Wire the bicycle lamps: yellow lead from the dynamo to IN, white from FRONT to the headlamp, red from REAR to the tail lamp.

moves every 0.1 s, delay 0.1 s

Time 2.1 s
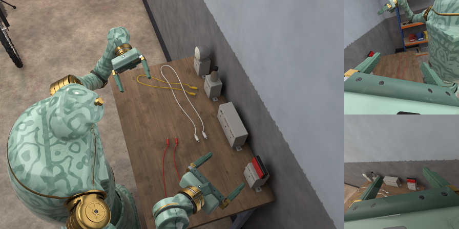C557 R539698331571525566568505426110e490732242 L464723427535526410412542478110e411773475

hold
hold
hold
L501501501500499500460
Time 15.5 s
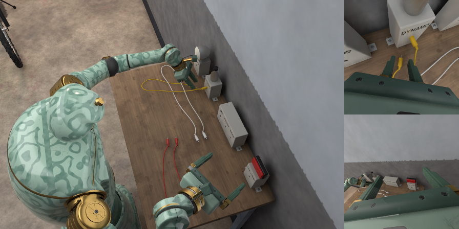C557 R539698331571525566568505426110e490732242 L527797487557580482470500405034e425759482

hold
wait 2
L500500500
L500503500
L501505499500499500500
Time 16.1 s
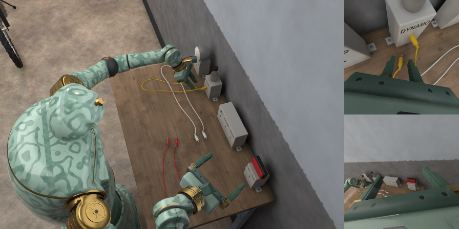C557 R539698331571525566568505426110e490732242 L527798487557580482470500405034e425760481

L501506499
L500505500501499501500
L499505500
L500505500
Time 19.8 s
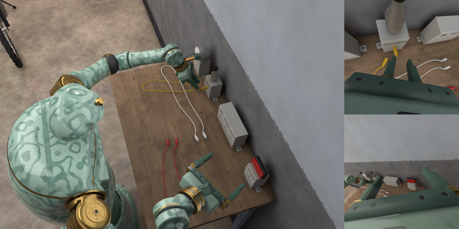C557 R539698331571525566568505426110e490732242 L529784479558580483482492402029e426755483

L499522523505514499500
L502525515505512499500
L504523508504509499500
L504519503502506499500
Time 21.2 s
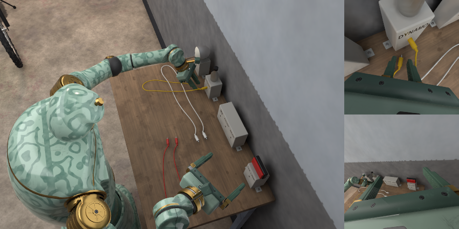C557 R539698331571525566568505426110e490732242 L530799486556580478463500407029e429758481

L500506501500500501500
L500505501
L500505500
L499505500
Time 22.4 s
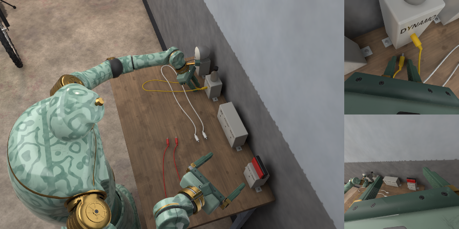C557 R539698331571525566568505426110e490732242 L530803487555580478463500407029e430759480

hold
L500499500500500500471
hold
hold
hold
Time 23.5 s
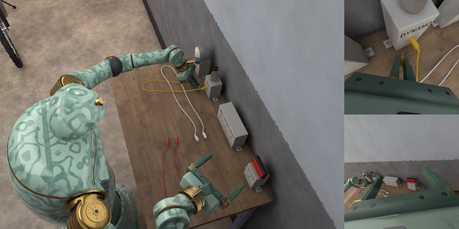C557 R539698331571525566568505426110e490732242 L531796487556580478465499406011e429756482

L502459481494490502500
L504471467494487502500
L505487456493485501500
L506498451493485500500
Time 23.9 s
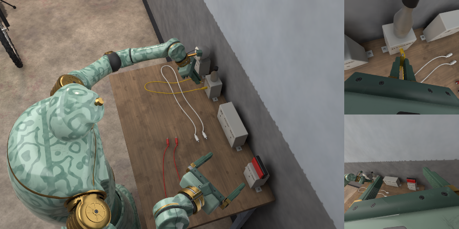C557 R539698331571525566568505426110e490732242 L532782477557580481481491402011e430754483

L506504448493486500500e508519486
L506504448493486500500
L506504450492486500500
L507504449492485499500e514510487
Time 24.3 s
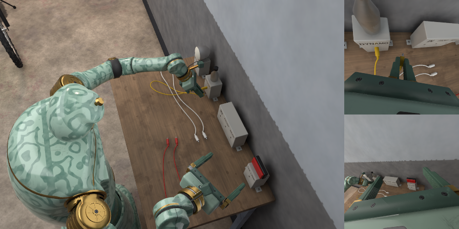C557 R539698331571525566568505426110e490732242 L535783456560578485501480402011e434761477

L508507451493485499500e516502490
L510508455493486498500e518497490
L514511468494488498500e517498489
L516514483495490498500e515500490
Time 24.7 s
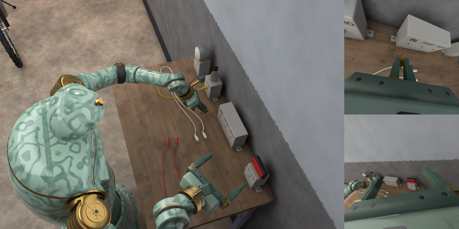C557 R539698331571525566568505426110e490732242 L539786437564576490521470407011e441761472

L515514495496493499500e510501493
L510509501e506500496
L505504502499499500500e502499498
L501501501
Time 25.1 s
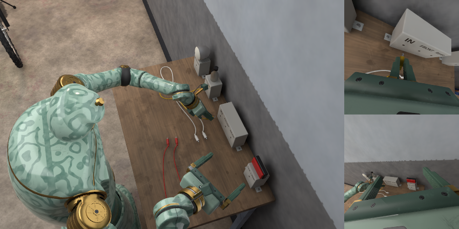C557 R539698331571525566567505426110e490732242 L544791435565575492528466410011e444761470

hold
hold
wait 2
L500499500500499500500
L503499501
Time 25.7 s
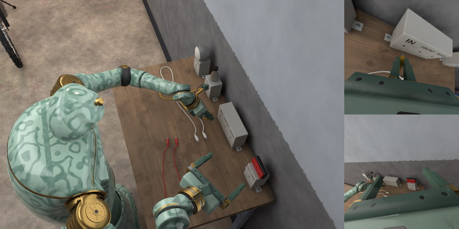C557 R539698331571525566568505426110e490732242 L545792435565575492528466411011e444761470

L505499501
L506500501500500499500
L505499501500499499500
L505499502
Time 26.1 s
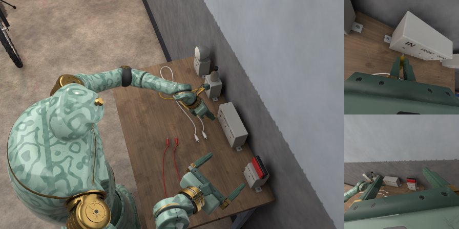C557 R539698331571525566568505426110e490732242 L547792435566575492529465411011e445761469

L505499502e505495501
L506500502e505494501
L506499503e504495500
L505499502e504496499
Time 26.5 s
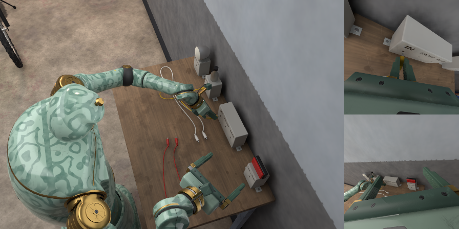C557 R539698331571525566567505426110e490733242 L549792436566575493530465411011e447760469

L505499502e504496499
L505499502e504497499
L506499502
L507499503
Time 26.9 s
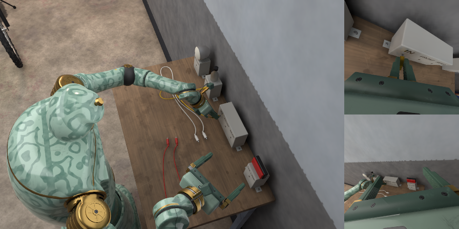C557 R538698331571525566568505426110e490732242 L551792437565575492530465411011e448758469

L508499503
L510499504
L511499504501499498500
L511498504
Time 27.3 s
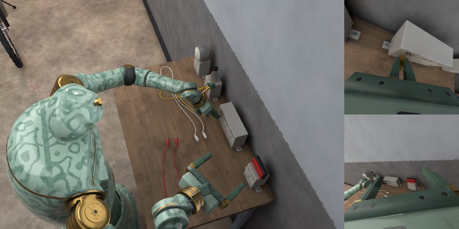C557 R538698331571525566568505426110e490732242 L552792437565576492530465411011e450758468

L501500500500500500500
L500499501501500498500
L500499500501499498500
hold
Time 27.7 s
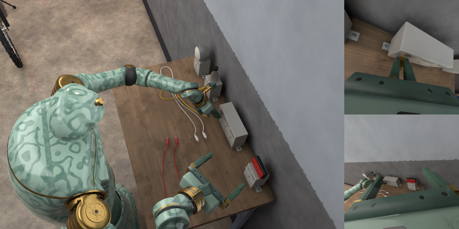C557 R539698331571525566567505426110e490732242 L553792437565575493530466411011e450758468

hold
hold
L500498500500500499500
L499498500
L498498500
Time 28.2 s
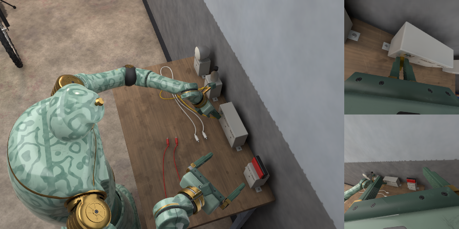C557 R539698331571525566568505426110e490732242 L553792437565575493530466411011e449758468

hold
hold
L499499500
hold
hold
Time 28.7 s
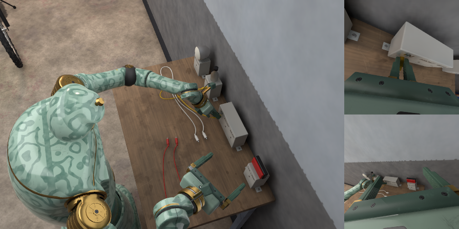C557 R539698331571525566568505426110e490732242 L553792437566575493530465411011e449758468

hold
L499499500500500500523
hold
hold
hold
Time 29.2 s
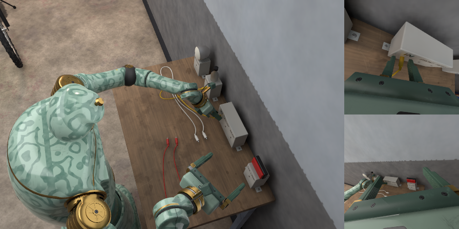C557 R539698331571525566568505426110e490732242 L552792437566575493530465411034e449758468

L499499500
L495495500501503500500
L489489499502508500500
L485486497504515501500
L484486494505520501500
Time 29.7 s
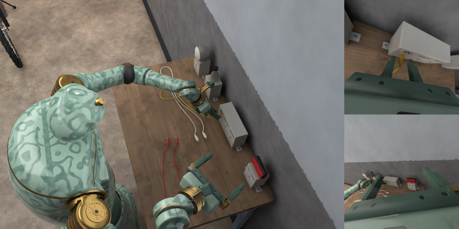C557 R539698331571525566568505426110e490732242 L549788437565575488520468407034e447756472

L484488489506525501500
L485491485506528501500
L487496482506530501500
L489498479507530500500
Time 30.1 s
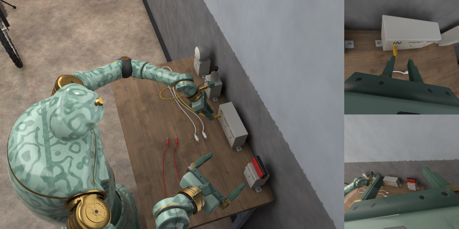C557 R539698331571525566568505426110e490732242 L543785431556578472484477404034e446751475

L490501479507530499500
L491503480506530498500
L492507482506530498500
L493510484505529497500
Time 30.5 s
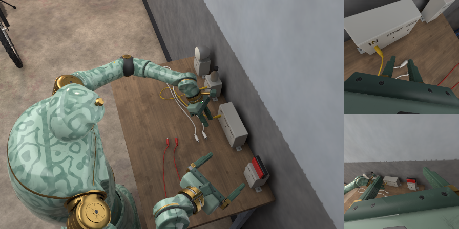C557 R539698331571525566568505426110e490732242 L539786423543580459444488418034e449749474

L493514487505529496500
L494516490505530496500
L495517494504526496500
L497516497503521496500
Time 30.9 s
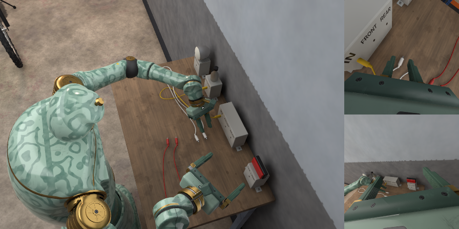C557 R539698331571525566567505426110e490732242 L537793418529581449416497446034e453748471

L497513499502515497500
L498509499501510498500
L499505499500505499500
L499502500500502500500
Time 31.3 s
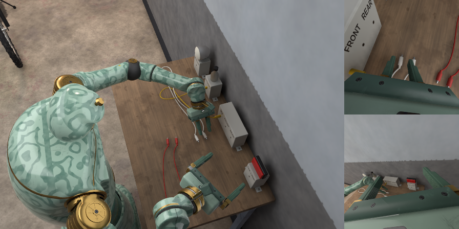C557 R539698331571525566568505426110e490732242 L537797418524581447408501460034e454749469

hold
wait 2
L500501500
L500504499
L500506499
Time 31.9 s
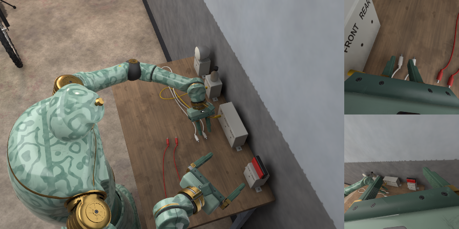C557 R539698331571525566568505426110e490732242 L537798418523581446408500460034e455750468

L501506499
L501505499
L500505498
L499505499
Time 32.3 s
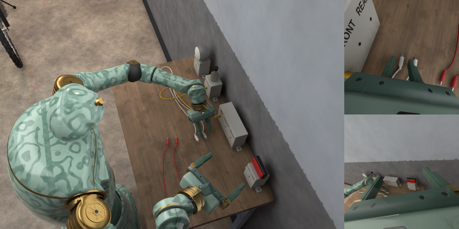C557 R539698331571525566568505426110e490732242 L537800418523581446408500460034e455751467

L499505500
L500505500
L500506500
L500506500
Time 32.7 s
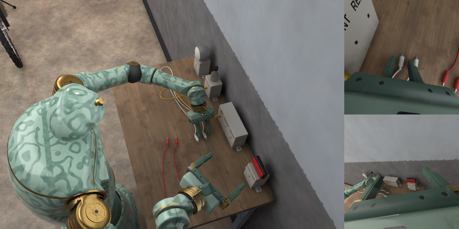C557 R539698331571525566568505426110e490732242 L537803417523581446408500460034e455752467

L500499500
hold
L500500500
hold
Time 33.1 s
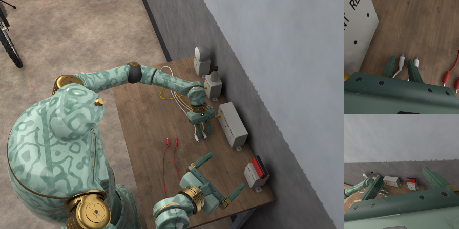C557 R539698331571525566568505426110e490733242 L538803417523581446408500460034e455752467

hold
hold
L499500500500500500466
hold
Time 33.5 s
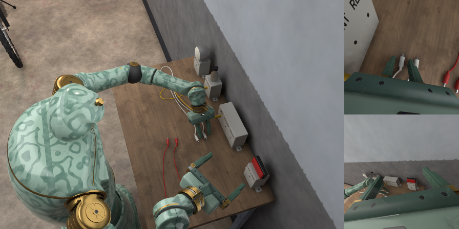C557 R539698331571525566568505426110e490732242 L537803417523581446408500460029e455752467

L500499500
hold
hold
hold
L500493500500495501500
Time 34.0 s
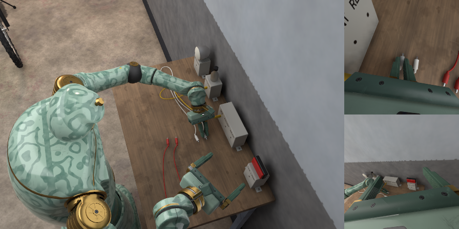C557 R539698331571525566568505426110e490732242 L537803417523581446408500460011e455752467

L501487500499490502500
L502479501498484503500
L502474501498479504500
L502470501497474504500
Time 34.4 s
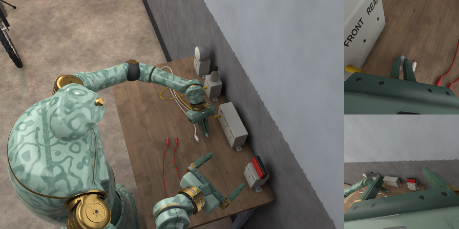C557 R539698331571525566568505426110e490732242 L538795418531581451419495442011e453750470

L503468500496472504500
L503471500495471504500
L504478500494471504500
L505488499494471503500
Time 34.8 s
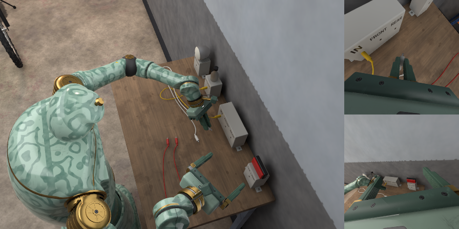C557 R539698331571525566568505426110e490732242 L539784418544580460449486415011e451747473

L506497499494471503500
L507506499493470502500
L510511500493470501500
L512513502493471500500
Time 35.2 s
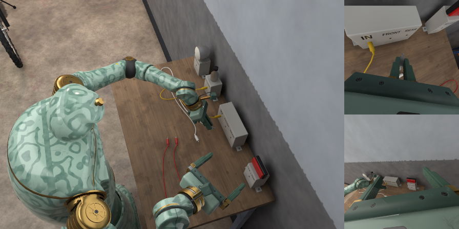C557 R539698331571525566568505426110e490732242 L542785418555579473488476404011e451751471

L513513504494472499500
L512512505495475499500
L511509504496480499500
L508506504497486499500e504502494
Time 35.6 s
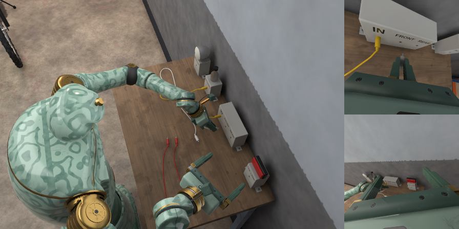C557 R539698331571525566568505426110e490732242 L548790419562577488521468408011e453756466

L505504503498491499500e503498498
L502501502499495499500e502498500
hold
hold
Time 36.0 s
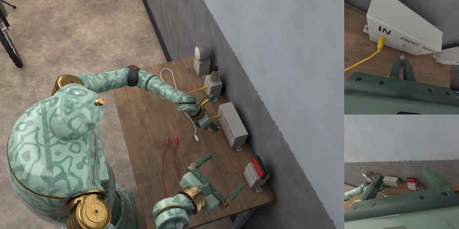C557 R539698331571525566567505426110e490733242 L549792420564576492529466411011e454756465

hold
L501500500
L503500501
L505500501e503495499
L505499501e504494499
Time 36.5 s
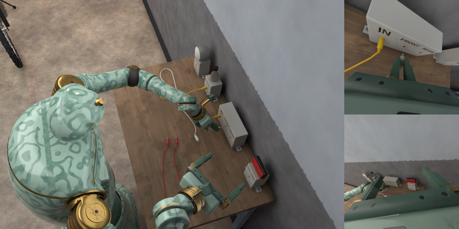C557 R539698331571525566568505426110e490733242 L550792421564576492529466411011e455755465

L505499501e504495499
L505500502e504496499
L505500502e503496499
L505499502
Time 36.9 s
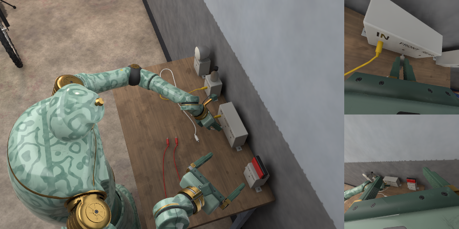C557 R539698331571525566568505426110e490732242 L553792421564576492529466411011e456753465

L505499502
L505499502
L505499502
L505499502
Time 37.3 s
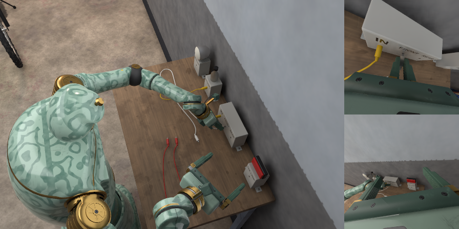C557 R539698331571525566568505426110e490732242 L555792422564576492529466411011e457753464

L506499502
L508499502
L509499503
L510499503
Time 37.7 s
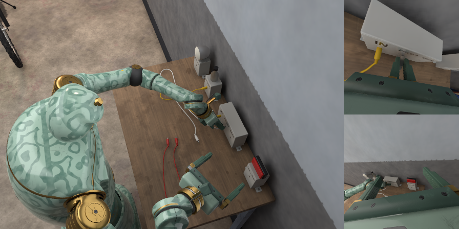C557 R538697331571525566568505426110e490732242 L556792423563577492529466411011e458752463

L511499503
L500500500500500500500
L501500500500500499500
hold
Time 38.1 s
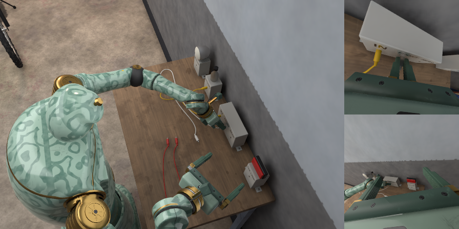C557 R539698331571525566568505426110e490732242 L557792423563577491530466411011e459752462

L501499500
hold
hold
L501499500501500498500
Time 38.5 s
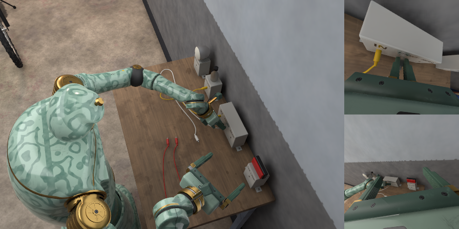C557 R539698331571525566568505426110e490732242 L557792423563577491529466411011e459752462

L500499499
L499499499
hold
hold
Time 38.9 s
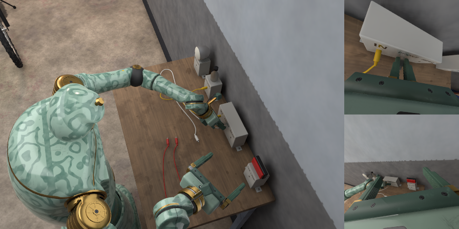C557 R539698331571525566568505426110e490732242 L557792423564576492529467410011e458752463

L498499499500500500523
hold
hold
hold
L499499500
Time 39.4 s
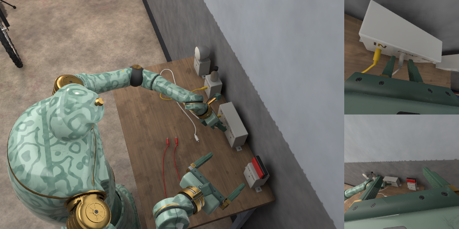C557 R539698331571525566568505426110e490732242 L556792423564576492529467410034e458752463

L495494500500505500500
L489488500502510500500
L483485499504516501500
L479486497505521501500
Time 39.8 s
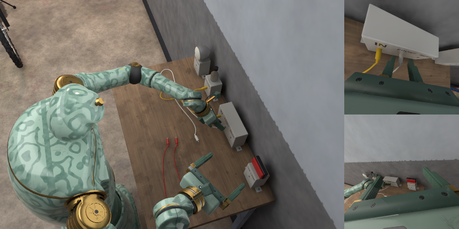C557 R539698331571525566568505426110e490732242 L552788422562577486517469406034e456750467

L477489495505526501500
L475493493506529501500
L475496492506531500500
L475499491506530499500
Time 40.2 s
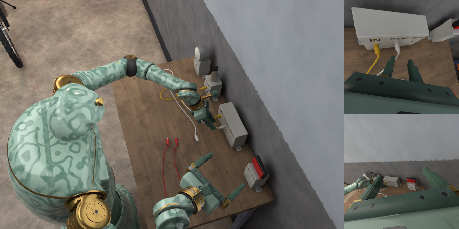C557 R539698331571525566568505426110e490732242 L543785420554579470480478405034e451746473

L477502491506530499500
L478504492506530498500
L479507492506531497500
L481510493505530496500
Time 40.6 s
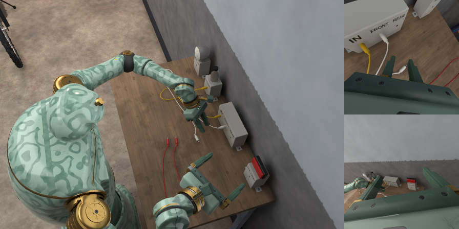C557 R539698331571525566568505426110e490732242 L535786417543580459446487417034e449744476

L484514494505530496500
L487517495504529496500
L491518496503525496500
L494517498502520497500
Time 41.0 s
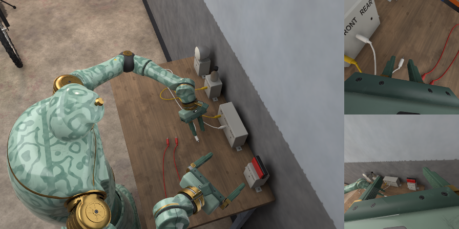C557 R539698331571525566568505426110e490732242 L528793414527581449414497449034e449745475

L497513500502515498500
L499509500501510498500
L499504499
hold
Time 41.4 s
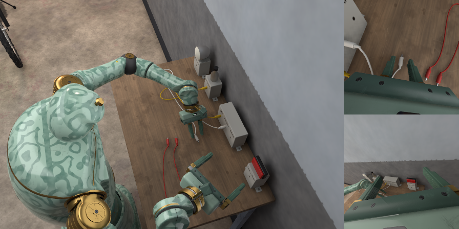C557 R539698331571525566568505426110e490732242 L528797414522581446407500463034e450746474

L499500500500500500500
hold
hold
hold
L500501500
